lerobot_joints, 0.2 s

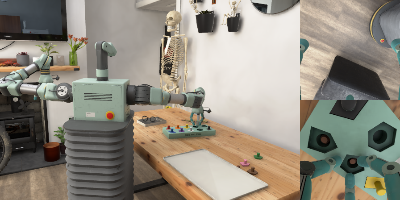R joints 70 60 -65 56 -138 110 17, 515 -581 62, 0 0 -100, -51 86 0, 31, tips 0 -25 147, 19 12 147, -20 11 147. L joints 158 89 -123 122 -145 165 -128, 277 458 287, 0 0 -100, 0 -100 0, 142, tips 0 82 147, 71 -41 147, -71 -41 147. Torso joints 306. Base. Camera -1244 -362 609, 98 8 -21, 8 -100 2
{"right_j1.pos": 70.1, "right_j2.pos": 60.1, "right_j3.pos": -64.8, "right_j4.pos": 55.7, "right_j5.pos": -137.9, "right_j6.pos": 110.2, "right_j7.pos": 16.8, "right_grip.pos": 22, "right_thumb_x.pos": 0.0, "right_thumb_y.pos": -24.7, "right_thumb_z.pos": 146.7, "right_index_x.pos": 19.4, "right_index_y.pos": 11.6, "right_index_z.pos": 146.7, "right_middle_x.pos": -20.1, "right_middle_y.pos": 11.4, "right_middle_z.pos": 146.8, "left_j1.pos": 157.5, "left_j2.pos": 89.2, "left_j3.pos": -122.9, "left_j4.pos": 121.8, "left_j5.pos": -145.0, "left_j6.pos": 165.4, "left_j7.pos": -128.0, "left_grip.pos": 100, "left_thumb_x.pos": 0.0, "left_thumb_y.pos": 82.0, "left_thumb_z.pos": 146.6, "left_index_x.pos": 71.1, "left_index_y.pos": -41.0, "left_index_z.pos": 146.5, "left_middle_x.pos": -71.1, "left_middle_y.pos": -41.0, "left_middle_z.pos": 146.5, "t1.pos": 306.3, "forward.pos": 0.0, "left.pos": 0.0, "turn_left.pos": 0.0}

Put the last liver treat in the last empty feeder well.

{"right_j1.pos": 67.4, "right_j2.pos": 67.0, "right_j3.pos": -63.6, "right_j4.pos": 64.8, "right_j5.pos": -135.8, "right_j6.pos": 110.5, "right_j7.pos": 19.0, "right_grip.pos": 19, "right_thumb_x.pos": 0.0, "right_thumb_y.pos": -20.3, "right_thumb_z.pos": 145.2, "right_index_x.pos": 14.6, "right_index_y.pos": 8.6, "right_index_z.pos": 144.6, "right_middle_x.pos": -15.2, "right_middle_y.pos": 9.0, "right_middle_z.pos": 144.8, "left_j1.pos": 157.6, "left_j2.pos": 89.2, "left_j3.pos": -122.9, "left_j4.pos": 121.9, "left_j5.pos": -145.3, "left_j6.pos": 165.7, "left_j7.pos": -128.2, "left_grip.pos": 100, "left_thumb_x.pos": 0.0, "left_thumb_y.pos": 82.0, "left_thumb_z.pos": 146.6, "left_index_x.pos": 71.1, "left_index_y.pos": -41.0, "left_index_z.pos": 146.5, "left_middle_x.pos": -71.1, "left_middle_y.pos": -41.0, "left_middle_z.pos": 146.5, "t1.pos": 306.3, "forward.pos": 0.1, "left.pos": 0.0, "turn_left.pos": 0.0}
